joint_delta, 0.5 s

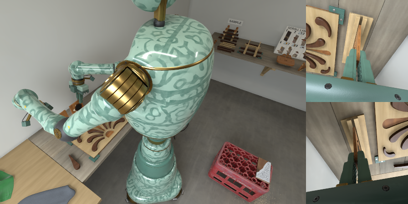R joints 41 -9 -33 59 58 -105 -14, 501 29 955, 4 26 -97, -99 16 0, 5. L joints 43 14 -24 60 79 -114 -47, 528 203 953, -4 -26 -97, 99 -16 0, 5. Torso joints 489. Base. Camera -159 528 1667, 25 -66 -71, -93 -38 3

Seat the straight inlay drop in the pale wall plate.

R497501493480489531481495 L505491495464483527469495 B500500500
